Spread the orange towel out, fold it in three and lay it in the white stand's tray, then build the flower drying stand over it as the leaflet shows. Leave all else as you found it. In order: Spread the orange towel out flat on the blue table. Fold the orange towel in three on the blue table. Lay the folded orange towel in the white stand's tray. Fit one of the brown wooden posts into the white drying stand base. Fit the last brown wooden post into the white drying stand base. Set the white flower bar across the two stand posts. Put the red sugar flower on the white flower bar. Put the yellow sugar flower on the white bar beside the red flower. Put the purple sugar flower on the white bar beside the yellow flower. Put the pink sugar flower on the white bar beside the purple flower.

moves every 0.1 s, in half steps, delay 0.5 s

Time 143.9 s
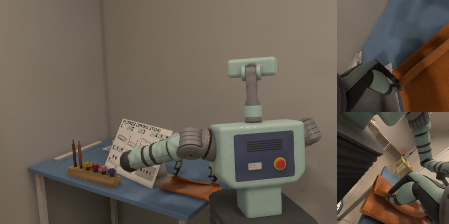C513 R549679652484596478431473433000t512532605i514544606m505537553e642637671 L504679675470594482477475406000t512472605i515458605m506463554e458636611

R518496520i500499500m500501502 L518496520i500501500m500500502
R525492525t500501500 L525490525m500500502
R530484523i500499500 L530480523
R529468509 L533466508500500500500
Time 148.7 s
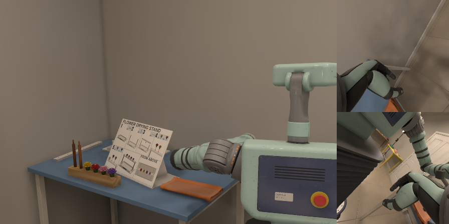C513 R612669590476596488408473471015t513520604i513559605m506536562e702630563 L583669630465594497437475426016t513481604i513441605m505463562e511632601

B490498491
B491498491
B491498491
B492499492
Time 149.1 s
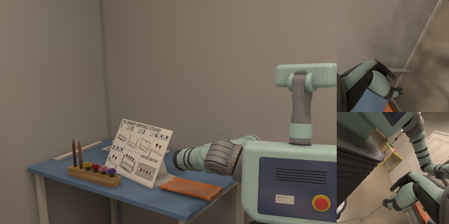C513 R614669584476596488407473474015t513520604i513559605m506536562e704630555 L586669626465594498435475428016t513481604i513441605m505463562e514632599

B493499493
B493498494
B493498494
B494499494
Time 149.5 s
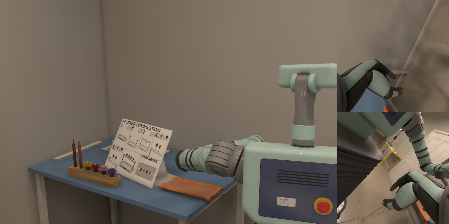C513 R616669579475596489407473476015t513520604i513559605m506536562e705630547 L590669621465594499433475430016t513481604i513441605m505463562e516632597

B495499495
B496499496
B497499497
hold
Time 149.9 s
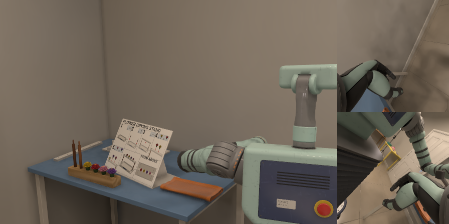C513 R618669576475596490406473478015t513520604i513559605m506536562e705630542 L592669618465594500432475431016t513481604i513441605m505463562e518632595

B499500499
hold
hold
hold
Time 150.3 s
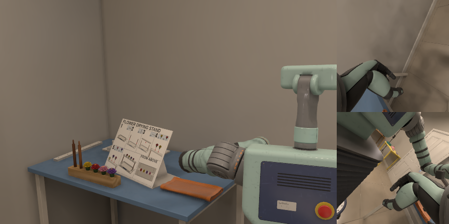C513 R618669574475596490406473480015t513520604i513559605m506536562e706630538 L593669616465594501431475432016t513481604i513441605m505463562e519632594

hold
hold
hold
hold
